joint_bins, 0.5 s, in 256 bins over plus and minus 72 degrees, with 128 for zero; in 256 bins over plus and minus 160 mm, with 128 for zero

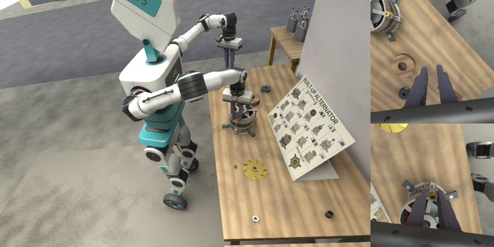R joints 118 7 -121 91 -59 65 169, 442 -8 133, 0 0 -100, -99 16 0, 22. L joints 106 68 -82 119 -73 107 -57, 360 300 246, 0 0 -100, -93 36 0, 20. Torso joints 397. Base. Camera 521 -756 887, -32 63 -71, 94 29 -16

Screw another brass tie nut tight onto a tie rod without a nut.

123 131 135 128 121 134 81 44 128 128 128 128 128 128 128 40 128 128 128 128
